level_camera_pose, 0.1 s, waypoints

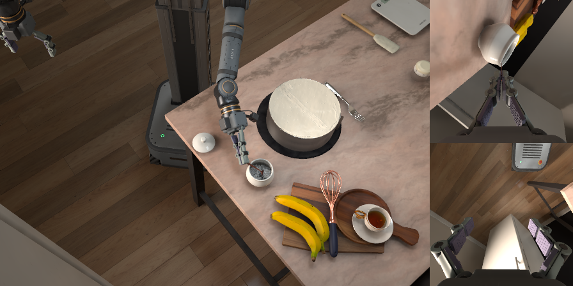R -544 943 813, 0 100 0, 99 0 -14, 106. L 78 1161 563, 24 34 -91, 54 -82 -17, 1. Camera 1245, -1 88 47, 100 1 0
R364736453500600500599500486106 L520790391524534409554418483001

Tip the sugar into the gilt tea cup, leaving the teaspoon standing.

L518792391530523408535407488000
